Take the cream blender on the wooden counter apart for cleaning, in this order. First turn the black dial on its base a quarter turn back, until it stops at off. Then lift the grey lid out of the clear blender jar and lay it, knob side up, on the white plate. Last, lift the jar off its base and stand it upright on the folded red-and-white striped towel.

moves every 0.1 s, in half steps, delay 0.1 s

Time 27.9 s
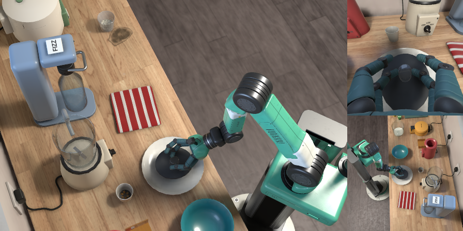C563 R518946430418550474469499595050t519467646i518533646m482521645r482478645e576838443

R500512500
R500512500
R500512500
R500512500
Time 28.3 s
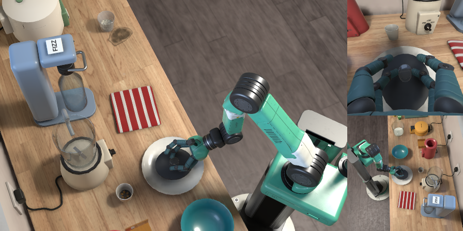C563 R518948430418550474469499595050t519467646i518533646m482521645r482478645e574841444

R500512500
R500510500
R500512500
R500512500
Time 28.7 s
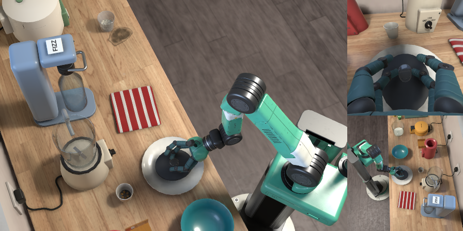C563 R518950430417550474469499595050t519467646i518533646m482521644r482478644e571843446

R500498500
hold
hold
hold
